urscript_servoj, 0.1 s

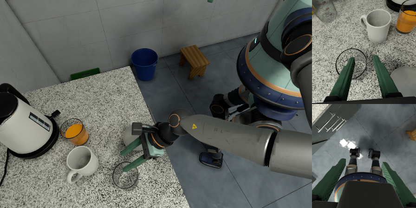R joints 132 5 -93 81 -49 97 -103, 346 31 380, 0 0 -100, 0 -100 0, 80. L joints 30 102 -56 110 38 -46 -99, 411 600 115, 53 47 -70, 62 -78 -6, 40. Torso joints 366. Camera 269 705 658, 22 -51 -83, -91 -40 1
servoj([2.3064, 0.0952, -1.6257, 1.4194, -0.8488, 1.6926, -1.7923]) # right
rq_move(0) # right
servoj([0.5211, 1.7732, -0.9750, 1.9237, 0.6673, -0.8012, -1.7201]) # left
rq_move(128) # left
set_torso([0.366])

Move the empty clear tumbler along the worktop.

servoj([2.3061, 0.0937, -1.6259, 1.4174, -0.8487, 1.6933, -1.7929]) # right
servoj([0.5141, 1.7571, -0.9826, 1.9026, 0.6515, -0.7827, -1.7206]) # left
